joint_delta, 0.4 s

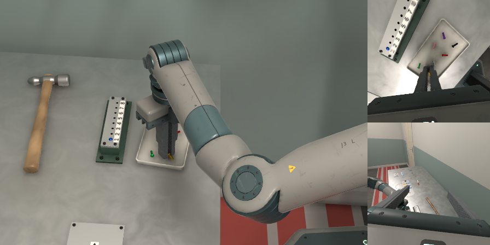R joints 53 36 15 103 85 -107 166, 639 -360 1310, 55 72 -43, 77 -63 -7, 128. L joints 53 -2 -72 79 -130 99 13, 551 -114 816, -1 2 -100, -85 -53 0, 8. Torso joints 785. Camera 634 815 1839, -9 -70 -71, -100 9 4

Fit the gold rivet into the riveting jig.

L494540530590497467517497
